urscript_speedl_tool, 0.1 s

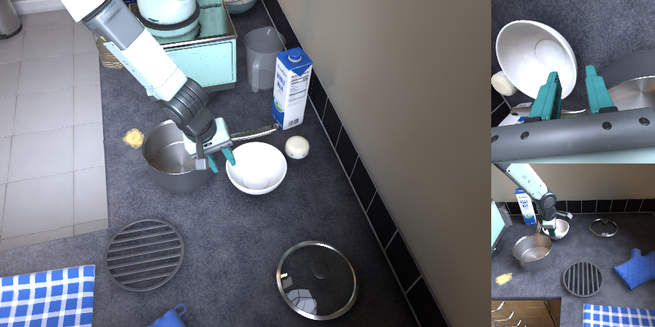R -47 778 594, 30 95 7, -92 31 -22, 34. Camera 884, 1 80 60, 100 -1 0

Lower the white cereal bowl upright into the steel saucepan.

speedl(in_tool([0.000, 0.000, 0.070, 0.00, 0.00, 0.00]), a=5)
rq_move(163)
